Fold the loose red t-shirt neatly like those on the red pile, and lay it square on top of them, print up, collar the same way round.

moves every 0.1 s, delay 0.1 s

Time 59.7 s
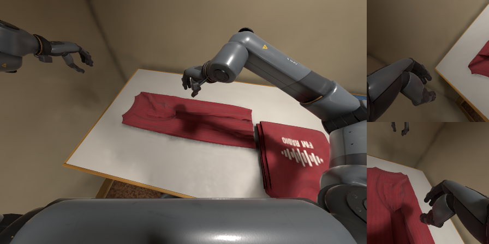C555 R508586353491598515450482585031t517523624i526570624m506571625r485571621e606562293 L386578383495596527459523412030t517477623i526430624m506429624r485430621e389514265 E500555

L476479494513491503500e488499474
L478483493512491502500e487504474
L482488492511490501500e486508474
L486494491509490501500e485513476
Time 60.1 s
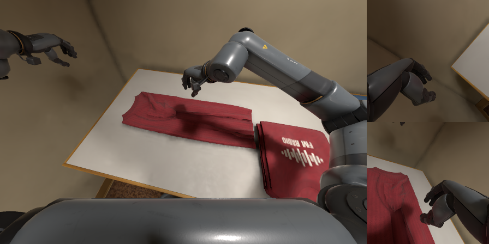C555 R508585353491598515450482585031t517523624i526570624m506571625r485571621e606562293 L377570381489590542468537413030t517477623i526430624m506429624r485430621e385515257 E500555

L494500491507490500500e486516478
L503506492505491499500
L513512493503493498500e487525486
R501500500 L523515495501496498500e487531491
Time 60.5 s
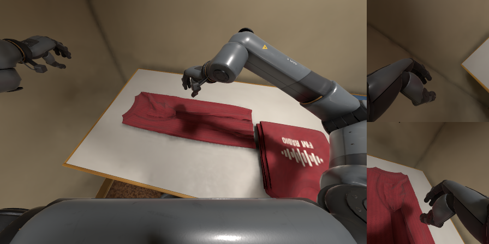C555 R508585353492598515450482585031t517523624i526570624m506571625r485571621e606562293 L376571378483585549481546413030t517477623i526430624m506429624r485430621e379522247 E500555

L534517496499498498500e489532496
L544517498497501498500e493527504
L550515497496503498500e495525507
L554512496495505499500
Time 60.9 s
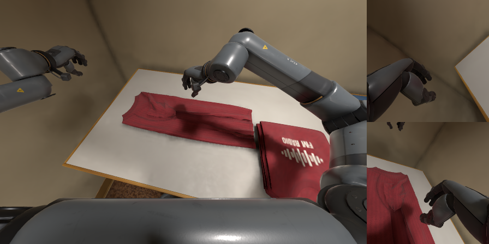C555 R508585353492598516450482585031t517523624i526570624m506571625r485571621e606562293 L395579376485587546483544412030t517477623i526430624m506429624r485430621e374538246 E500555

L556510494495506500500
L555508493495508501500
L552506491495508501500
L547503491496508501500
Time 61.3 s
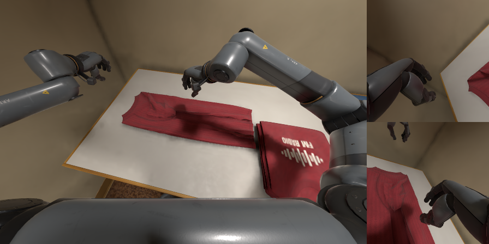C555 R508585353492598516450482585031t517523624i526570624m506571625r485571621e606562293 L418583373489590541473537411030t517477623i526430624m506429624r485430621e373546252 E500555

L541501491496508502500
L532500492497507502500
L523500493498505501500
L513501496499503501500
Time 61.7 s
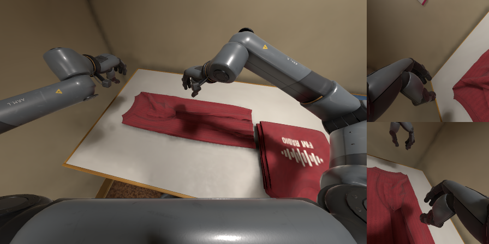C555 R508585353492598516450482585031t517523624i526570624m506571625r485571621e606562293 L433583369490592538464532413030t517477623i526430624m506429624r485430621e374549257 E500555

L505500498
hold
hold
L499501502499502499500
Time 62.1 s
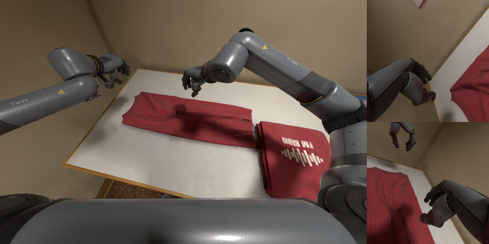C555 R508585353492598515450482585031t517523624i526570624m506571625r485571621e606562293 L434583368490592538463532413030t517477623i526430624m506429624r485430621e374550258 E500555

L497502505498504499500
L496503509497506500500
L495506512495509500500
L494508515494511499500
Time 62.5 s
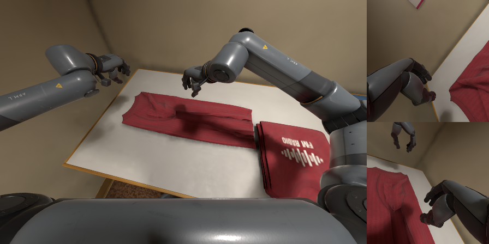C555 R508585353492598516450482585031t517523624i526570624m506571625r485571621e606562293 L433585372494594534455528415030t517477623i526430624m506429624r485430621e375549260 E500555

L494509516493513499500
L495511517493513499500
L497513516493513499500
L498515515493514500500
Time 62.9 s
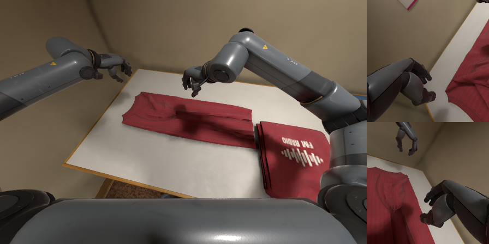C555 R508585353492598516450482585031t517523624i526570624m506571625r485571621e606562293 L430590379501597525440521423030t517477623i526430624m506429624r485430621e377551268 E500555

L499515514494514501500
L500516513494513501500
L501517513494512501500
L502517512495512501500
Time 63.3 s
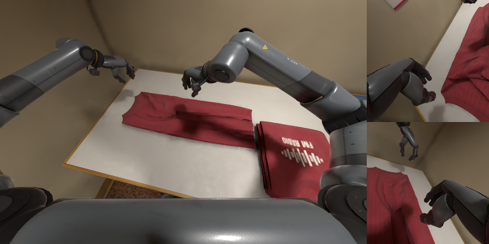C555 R508585353492598516450482585031t517523624i526570624m506571625r485571621e606562293 L430597385504599515426513434030t517477623i526430624m506429624r485430621e383557279 E500555

L502518511495512501500
L504520510495512501500
L506522510496511501500
L508523508496511502500
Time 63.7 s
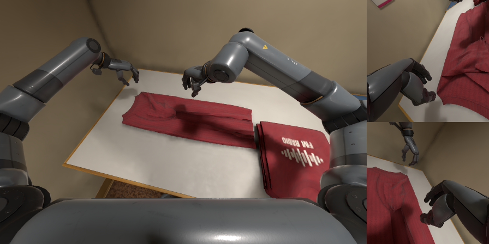C555 R508585353492598516450482585031t517523624i526570624m506571625r485571621e606562293 L432606390505600507415508448030t517477623i526430624m506429624r485430621e392562289 E500555

L510523507496510502500
L510522505497509502500
L509519504498507501500
L506514503498505501500
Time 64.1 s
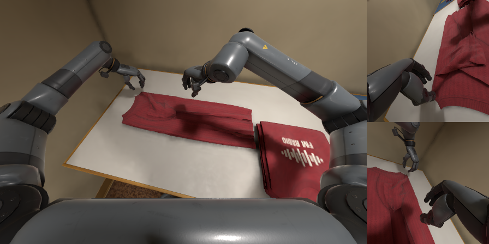C555 R508585353492598516450482585031t517523624i526570624m506571625r485571621e606562293 L435614392503600502409504459030t517477623i526430624m506429624r485430621e399564296 E500555

L504509501499503501500
L502504500
hold
L500500500500500500500
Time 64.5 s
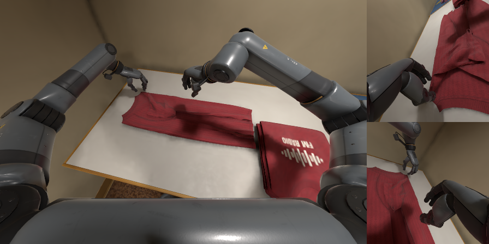C555 R508585353492598515450482585031t517523624i526570624m506571625r485571621e606562293 L436618392502600501407502462030t517477623i526430624m506429624r485430621e403566299 E500555

hold
hold
hold
R498500499500500501500
R494500497499500503500
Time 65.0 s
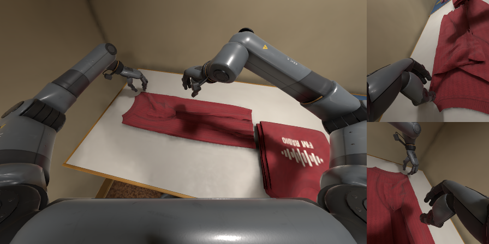C555 R508585353492598515450482585031t517523624i526570624m506571625r485571621e606562293 L436618392502600501407502462030t517477623i526430624m506429624r485430621e403566299 E500555

R489501493497499507500e499500500
R483501489495499511500e501500499
R478501486493499514500e500504499
R473500482491499518500e499507499
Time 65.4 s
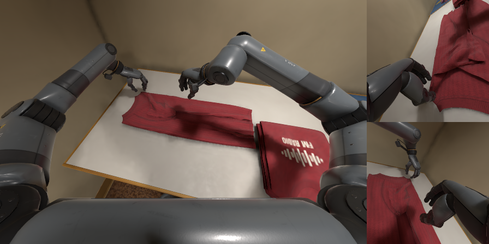C555 R503586350482598511451481585031t517523624i526570624m506571625r485571621e606562293 L436618392502600501407502462030t517477623i526430624m506429624r485430621e403566299 E500555

R469498478488500522500e500507498
R467495475485500525500e500507498
R466490472481501528500e499508498
R466485470478502531500e499510497
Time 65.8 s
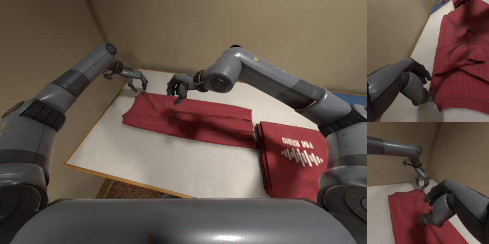C555 R489585340452588494457482588031t517523624i526570624m506571625r485571621e605565292 L436618392502600501407502462030t517477623i526430624m506429624r485430621e403566299 E500555

R468479471475503533500e500510496
R472473474470504535500e500511496
R478468478466504537500e499511496
R484464484462506539500e500512495
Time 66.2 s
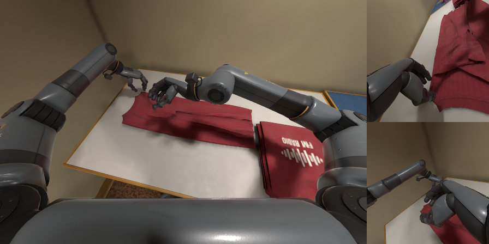C555 R472572326414539468466502594031t517523624i526570624m506571625r485571621e605570291 L436618393502600501407502462030t517477623i526430624m506429624r485430621e403566299 E500555

R492460493457507540500e499513495
R500458503450507542500e498513496
R508459513444507543500e496513497
R513463521441505541500e495511499
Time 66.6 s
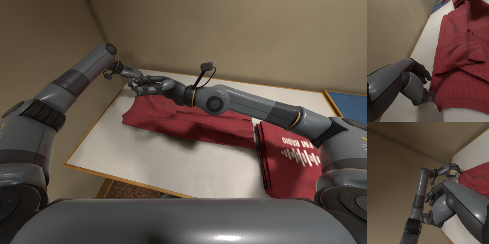C555 R470552325410461478461544581031t517523624i526570624m506571625r485571621e604575289 L436618393502600501407502462030t517477623i526430624m506429624r485430621e403566299 E500555

R515471525441501540500e494509501
R515480528441499539500e493508502
R515490529441497538500e494507502
R513500527442497537500e493506503
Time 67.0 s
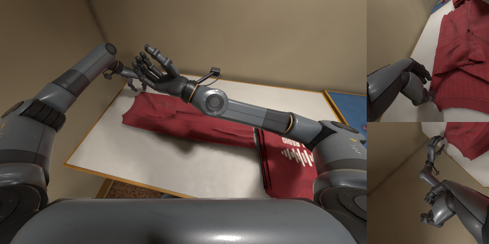C555 R478539338449423537427562529031t517523624i526570624m506571625r485571621e601578290 L436618393502600501407502462030t517477623i526430624m506429624r485430621e403566299 E500555

R511509525443498536500e492505504
R508518521444498535500e493505503
R505525516446499534500e494504503
R502529511447500533500e494504503
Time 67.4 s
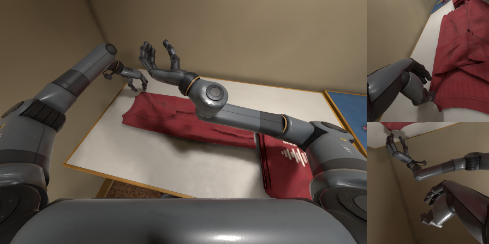C555 R484546351481461590403519487031t517523624i526570624m506571625r485571621e599580291 L436618392502600501407502462030t517477623i526430624m506429624r485430621e403566299 E500555

R499531506449502531500e494505503
R498533501452503528500e494504502
R496533495455505526500e495503502
R495532491458506523500e494503503
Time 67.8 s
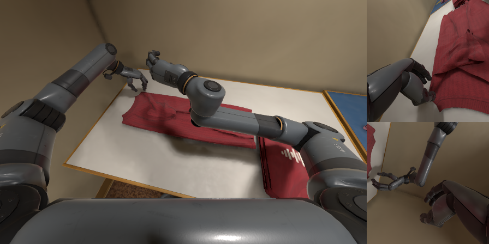C555 R484560353487520597405470494031t517523624i526570624m506571625r485571621e596582292 L436618392502600501407502462030t517477623i526430624m506429624r485430621e403566299 E500555

R494530489461507521500e495503503
R494527487464507518500e495502502
R494524486467507515500e496501502
R495521486471507513500e495501502
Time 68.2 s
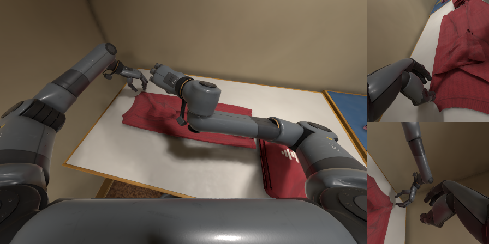C555 R481577347480571568422447533031t517523624i526570624m506571625r485571621e594583293 L436618393502600501407502462030t517477623i526430624m506429624r485430621e403566299 E500555

R496518486475507511500e496502501
R497515487479507508500e497502501
R497512489483506506500e497501502
R498509491487504504500e498500501
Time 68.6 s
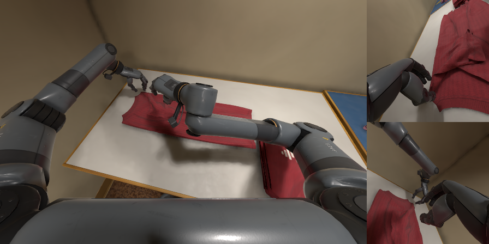C555 R479585340474587541435453559031t517523624i526570624m506571625r485571621e592584294 L436618392502600501407502462030t517477623i526430624m506429624r485430621e403566299 E500555

R499506494491503503500e498499501
R499503497495502502500
hold
hold
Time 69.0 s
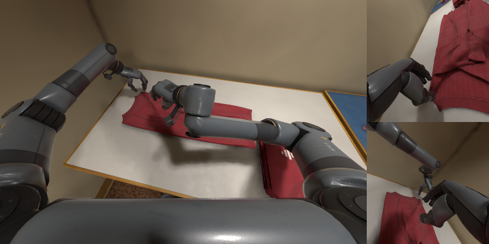C555 R478588338471590531439457567031t517523624i526570624m506571625r485571621e592584294 L436618393502600501407502462030t517477623i526430624m506429624r485430621e403566299 E500555

R496500500499500499500
R490502501498500498500
R482505502497500497500
R476507503496500496500 L499501500
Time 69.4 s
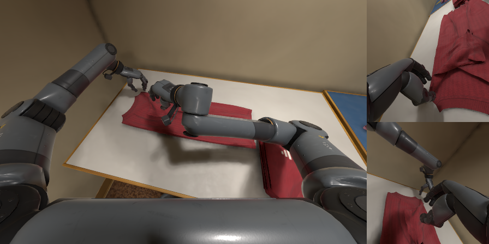C555 R475589338473592530438460568031t517523624i526570624m506571625r485571621e587584297 L436618393502600501407502462030t517477623i526430624m506429624r485430621e403566299 E500555

R471509504495500495500 L499502500
R468511504494500494500
R467513504494500494500 L500501501
R468514504494500495500 L500502501
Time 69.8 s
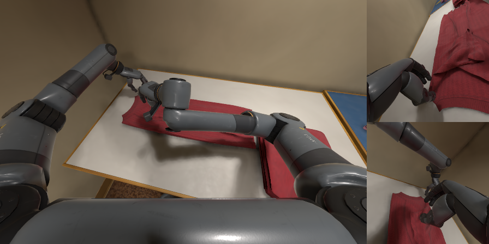C555 R462593339481596522436471571031t517523624i526570624m506571625r485571621e572582304 L436618393502600501407502462030t517477623i526430624m506429624r485430621e403566299 E500555

R469515504495500496500e468493510
R470516504495500496500 L499501500
R471517504495500496500 L499501500
R472518504495500496500 L499502500
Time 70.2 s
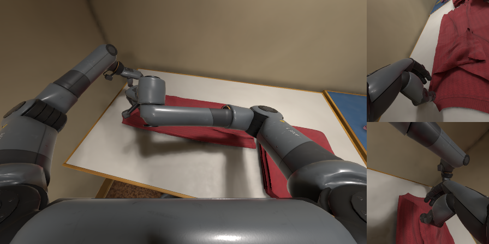C555 R449600341488598513434482573031t517523624i526570624m506571625r485571621e557580308 L436619393502600501407502462030t517477623i526430624m506429624r485430621e403566299 E500555

R473519504496500496500
R474521503496500496500 L500501500
R475522503496500497500 L500501500
R476523503497500497500 L500501500
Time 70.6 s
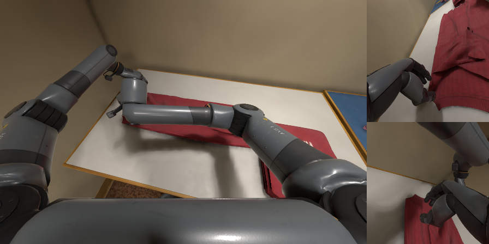C555 R437609343495600506433492574031t517523624i526570624m506571625r485571621e544579307 L436620393502600501407502462030t517477623i526430624m506429624r485430621e404566299 E500555

R479522503498500497500 L500501500
R483520502498500498500 L500501500
R489515501498500499500 L500501500
R493510501
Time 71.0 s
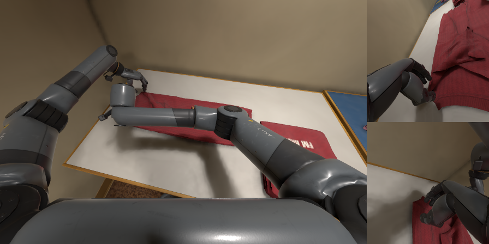C555 R429618343499600502433498574031t517523624i526570624m506571625r485571621e536578305 L436620393502600501407502462030t517477623i526430624m506429624r485430621e404567299 E500555

hold
R499501500
hold
hold
L500500500
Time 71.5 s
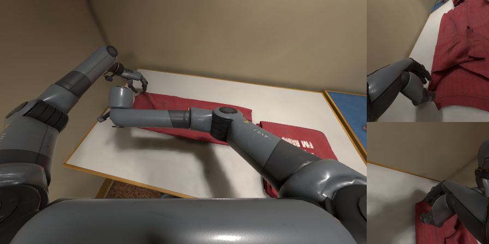C555 R427621344499600501433498574031t517523624i526570624m506571625r485571621e533579305 L436620393502600501407502462030t517477623i526430624m506429624r485430621e404567299 E500555

R501501500 L500502500
R500503500 L500503500500500501500
R500505500e500497502 L500504500
R500505500e500495503 L500505500
R500505501e500496502 L500506499
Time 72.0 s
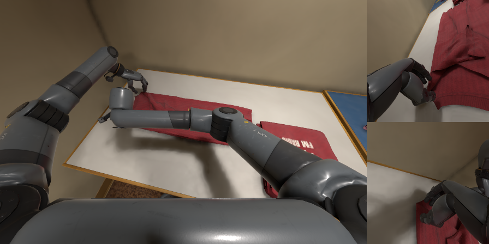C555 R427622344499600501433498574031t517523624i526570624m506571625r485571621e533578305 L436622393501600501407501462030t517477623i526430624m506429624r485430621e404567299 E500555

R500506501e500497501 L500506499
R500505501e500498501 L500505500
R500505501e501498501 L500506500
R500506501e500499501 L500506500
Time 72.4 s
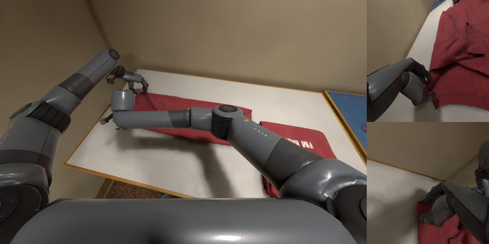C555 R427625344499600501433498574031t517523624i526570624m506571625r485571621e533577306 L436625393501600501407501462030t517477623i526430624m506429624r485430621e405568299 E500555

R500505501 L500505499
R499505500 L500505499
R499505500 L500505500
R500505500e499497501 L500506500
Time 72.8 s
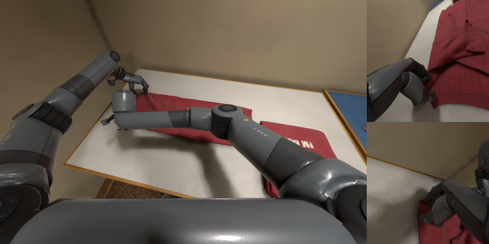C555 R427627345499600501433498574031t517523624i526570624m506571625r485571621e533577305 L436627393501600501407501462030t517477623i526430624m506429624r485430621e405569299 E500555

R500505500e500495502 L500506500
R500505501e500496502 L500505500
R501500500e501503499 L500498500
hold
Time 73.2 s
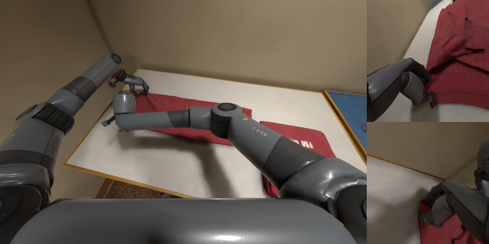C555 R427628345499600501433498574031t516523624i526570624m506571625r485571621e533576306 L435629393501600501407501462030t517477623i526430624m506429624r485430621e406570300 E500555

L500498501
hold
R500500500
hold
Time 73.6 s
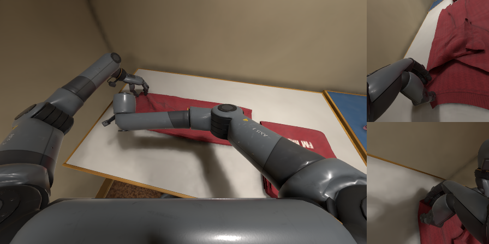C555 R427628345499600501433498574031t517524624i526570624m506571625r485571621e533577306 L435628393501600501407501462030t517477623i526430624m506429624r485430621e406569300 E500555

hold
R500501500 L501501500
Rt501500500 L501502500
R500502500 L500503500
R500503500 L500504500
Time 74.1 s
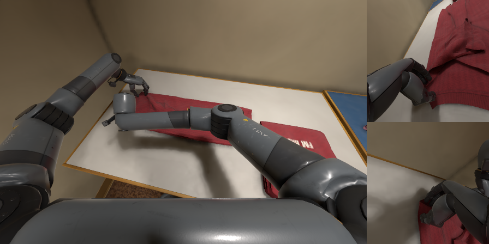C555 R427628345499600501433498574031t517523624i526570624m506571625r485571621e533577306 L436629393501600501407501462030t517477623i526430624m506429624r485430621e406570300 E500555

L500504500
L500504500
R500503501
Li500499501
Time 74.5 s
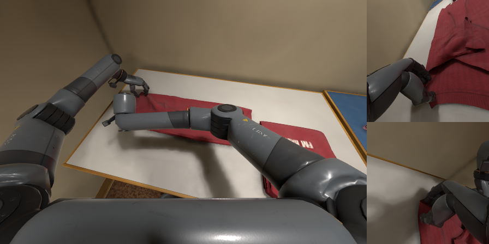C555 R427628345499600501433498574031t517524623i526570624m506571625r485571621e533577306 L436629393501600501407502462030t517477623i526431624m506430624r485430621e406570300 E500555

L499504500
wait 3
Rt500504500i500496500m500495500r500495500 Lt500496500i500505500m500504500r500505500
R500503501499500500500 L499505499
R500503501499500499500t500504500i500496500m500495500r500495500 L499505499499500500500t500496500i499506500m500504500r500505500
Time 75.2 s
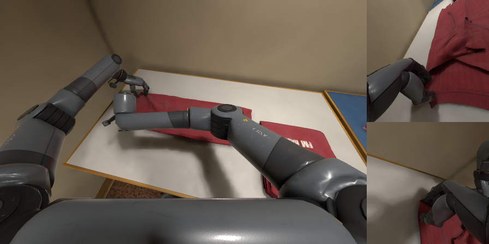C555 R427628345499600501433499574026t517525623i525567624m506567625r486567621e532577306 L436629393502600501407502462024t517474623i525434625m506433624r486433621e406570300 E500555

Rt500504500i500496500m500495500r500495500 Lt500496500i499506500m500504500r500505500
R499504502t500504500i500496500m500495500r500495500 L498504499500500500500i499506499m500504500r500505500
Rt500504500i500496500m500495500r500495500 Lt500496500i499506499m500504500r500505500
Rt500505500i500496500m500494500r500495500 Lt500496500i499506499m500504500r500505500
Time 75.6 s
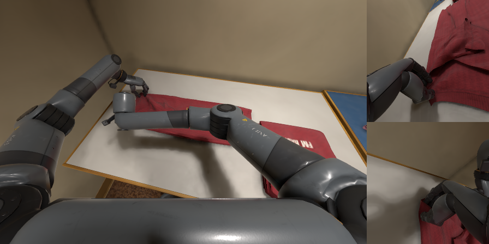C555 R427628345500600500433500574018t516528624i525563624m506561625r486561621e532576306 L436629393503600502407503462015t517470623i525439624m506438624r486439621e405571300 E500555

R500503502t500505500i500496500m500494500r500495500 L498505500t500496500i500504500m500504500r500505500
R500503502499500500500t501505500i500496500m500494500r500495500 Lt500496500i500504500m500504500r500505500
R500504502t501506500i500495500m500494500r500495500 Lt500496500i500504500m500504501r500505500
Rt501506500i500495500m500494500r500495500 L497505499t500495500i500505500m500504501r500505500
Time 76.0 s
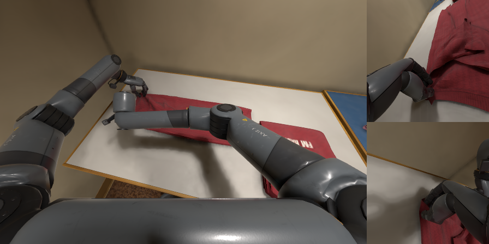C555 R427628345500600499433501574009t516532624i525559625m506555625r487556621e532576306 L436629393503600502407503462008t517466624i524443625m506442624r487445621e405571300 E500555

R500504502t500506500i500495500m500494500r500495500 Lt500495500i499505500m500504500r500505500
Rt500507499i500495500m500495499r500495500 Lt500495500i499506500m500505500r500505500
Ri500495500r500495500 Lt500495500i499506499m500505500r500504500
Rt501503499i499494499 L498506500t500494500i499506499m500505500
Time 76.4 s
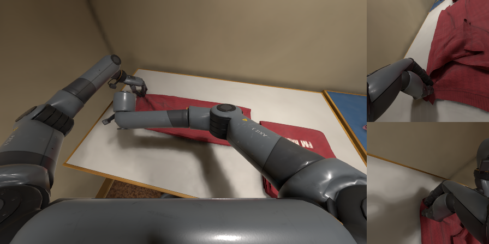C555 R427628346500600499433500574000t516535624i524553625m506550626r487549621e532576306 L436629393503600502407503462000t517463624i524448625m506447625r487451621e405571299 E500555

Rt501510497i500495498m500496498 Lt500492499m500501499
Rt503523492i499489495m500492496 Lt501490497i500505498m500503498
Rt505534485i499484492m500489494 Lt503477491i499511495m500508496
Rt506537482i499482490m500488493 L498505500t505466484i499516492m500512495
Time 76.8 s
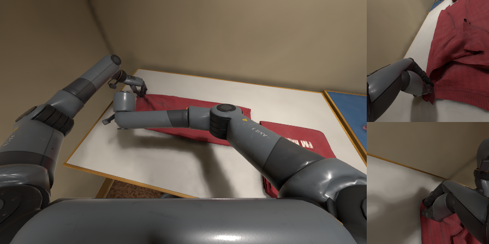C555 R427628346500600499433500574000t516536624i524551625m506550626r487547621e532576306 L436629393502600502407503462000t516461625i523454623m506447625r487452621e405571299 E500555

Lt506463481i499518491m500513494
Ri498481491
Rt506535483
hold
Rm500487493
hold
R499503501500499500500 L498504500
R498501502e499495502 L497502500
R496498502500499500500e496490504 L495498501498500500500
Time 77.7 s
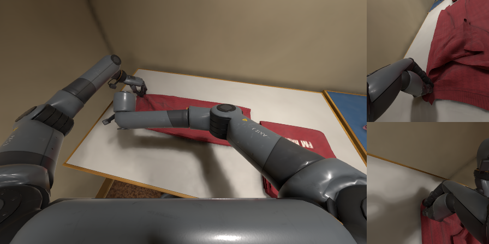C555 R427628346500600500432500573000t515537624i524552625m506551626r487547621e532575306 L436629393502600502407503462000t515460624i523454624m506447625r487452621e405571299 E500555

R494494502501498500500e495488504 L492494502
R492492501501497500500e494488503 L492492502
R491491501500497500500e492487502 L492491501
R491492501500498500500e490487501 L491491501
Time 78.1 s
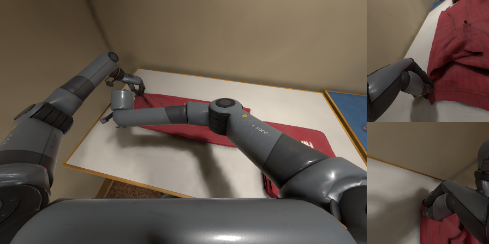C555 R424626346500600500430500571000t515537624i524552625m506551626r487547621e529570307 L433627393502600500407502462000t515460624i523454624m506447625r487452621e405569299 E500555

R490493502500498500500e491488499 L490492502
R490494503500498500500e489488499 L490494502
R489495503500498500500e487488498 L489495502
R490496502500498501500e489491498 L490495502
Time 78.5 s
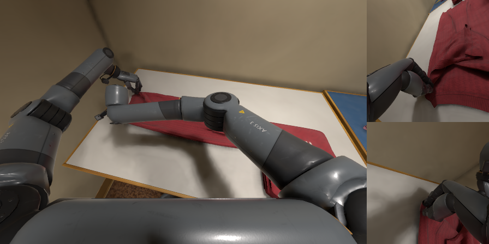C555 R420623347501600500428500569000t515537624i524552625m506551626r487547621e524564306 L428624394502600500407502462000t515460624i523454624m506447625r487452621e406567300 E500555

R492497501e492492498 L492497502
R496498501 L496498501
R499499501
L500500500
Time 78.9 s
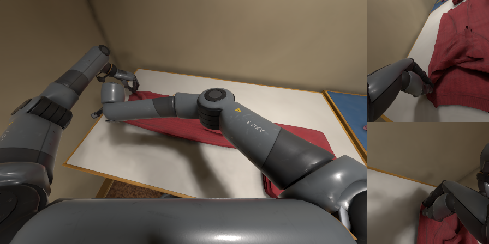C555 R417622348500600500427500568000t515537624i524552625m506551626r487547621e522562306 L425622394502600500407502462000t515460624i523454624m506447625r487452621e406566301 E500555

hold
hold
L500500500
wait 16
R500500500500499499500
hold
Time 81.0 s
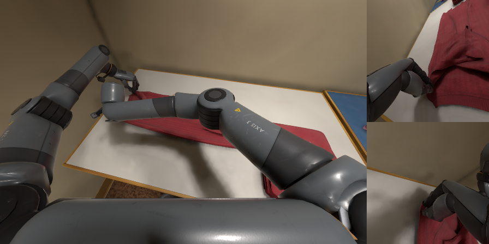C555 R417622348500600500427500568000t515537624i524552625m506551626r487547621e522562306 L425623394502600500407502462000t515460624i523454624m506447625r487452621e407566301 E500555

R500500499500500500500
R500500499
hold
hold
hold
